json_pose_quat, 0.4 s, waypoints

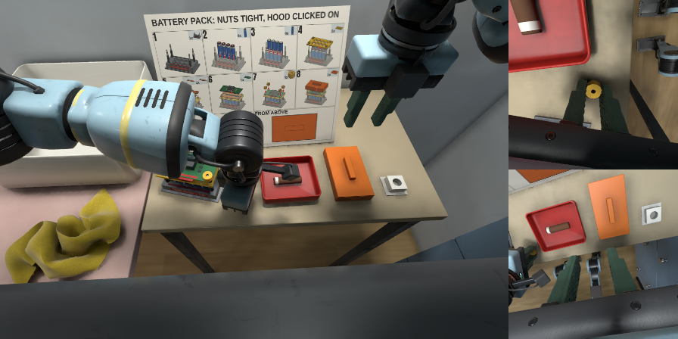R 447 -193 1021, 1 1 -100, 0 -100 -1, 35. L 402 6 818, 1 0 -100, -95 31 -1, 18. Base. Head -3 58. Camera 183 -4 1297, 53 -3 -84, -5 -100 0
{"right": {"position": [0.447, -0.193, 1.021], "rotation": [0.003, -1.000, -0.002, -0.003], "gripper": 0.035}, "left": {"position": [0.402, 0.006, 0.818], "rotation": [0.002, -0.586, 0.811, -0.002], "gripper": 0.018}, "base": [0.000, 0.000, 0.000], "head": [-0.051, 1.006]}

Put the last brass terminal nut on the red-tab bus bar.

{"left": {"position": [0.402, 0.006, 0.864], "rotation": [0.003, -0.760, 0.650, -0.001], "gripper": 0.012}, "head": [-0.050, 1.004]}
